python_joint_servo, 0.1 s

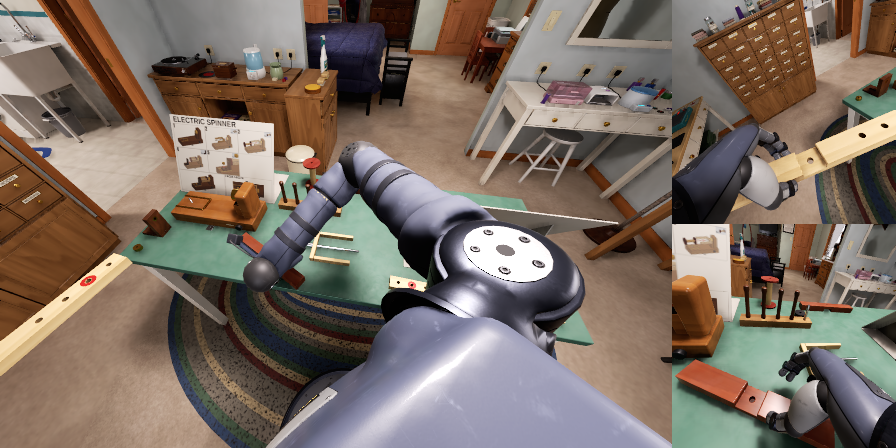R joints 77 29 -118 111 -142 100 4, 491 -182 59, 45 7 -89, 17 -99 1, 52, tips 15 13 125, 23 80 125, 6 80 125, -10 40 69, -22 40 59. L joints 77 84 -76 129 56 -71 85, 480 341 266, 12 -23 -97, -87 -50 1, 29, tips 14 -24 124, 23 -68 125, 6 -68 125, -10 -43 56, -22 -42 51. Torso joints 747. Base. Head -44 50. Camera 106 -53 654, 46 -45 -77, -69 -72 0
right.servo_j([1.344, 0.505, -2.055, 1.933, -2.486, 1.745, 0.071])
right.gripper.move(0.052)
right.move_thumb(0.015, 0.013, 0.125)
right.move_index(0.023, 0.080, 0.125)
right.move_middle(0.006, 0.080, 0.125)
right.move_ring(-0.010, 0.040, 0.069)
right.move_little(-0.022, 0.040, 0.059)
left.servo_j([1.352, 1.461, -1.322, 2.255, 0.984, -1.246, 1.489])
left.gripper.move(0.029)
left.move_thumb(0.014, -0.024, 0.124)
left.move_index(0.023, -0.068, 0.125)
left.move_middle(0.006, -0.068, 0.125)
left.move_ring(-0.010, -0.043, 0.056)
left.move_little(-0.022, -0.042, 0.051)
torso.move(0.747)
base.move(0.000, 0.000, 0.000)
head.move(-0.768, 0.873)

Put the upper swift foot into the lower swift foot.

right.servo_j([1.403, 0.644, -2.094, 2.011, -2.511, 1.678, -0.016])
right.move_middle(0.007, 0.080, 0.125)
right.move_ring(-0.010, 0.040, 0.067)
right.move_little(-0.021, 0.040, 0.059)
left.servo_j([1.354, 1.460, -1.321, 2.257, 0.985, -1.249, 1.492])
left.gripper.move(0.014)
left.move_thumb(0.020, -0.067, 0.104)
left.move_index(0.020, -0.043, 0.116)
left.move_middle(0.005, -0.048, 0.116)
left.move_ring(-0.010, -0.044, 0.055)
left.move_little(-0.021, -0.042, 0.051)
head.move(-0.766, 0.873)
